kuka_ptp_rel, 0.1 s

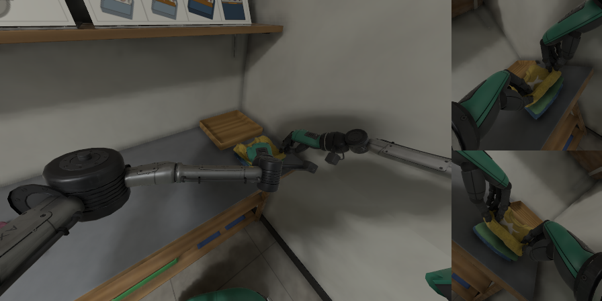R joints 64 83 -73 101 125 -23 -50, 545 -321 880, 30 22 -93, 75 55 37, 0, tips 15 47 123, 23 59 127, 5 44 123, -12 47 121, -28 49 109. L joints 84 -2 -98 88 16 -75 100, 505 -213 879, 33 -21 -92, -93 11 -36, 2, tips 17 -42 125, 24 -59 127, 4 -60 125, -12 -51 120, -27 -54 109. Torso joints 226. Base. Head -9 34. Camera 151 -14 1282, 73 -12 -68, -15 -99 2

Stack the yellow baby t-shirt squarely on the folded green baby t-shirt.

R: PTP_REL {A1 0.05, A2 -0.02, A3 -0.29, A4 0.19, A5 -0.73, A6 0.68, A7 0.93}
L: PTP_REL {A1 -0.96, A2 -0.03, A3 0.67, A4 -0.17, A5 -0.80, A6 -0.15, A7 -0.70}
L: GRIP(0.0)
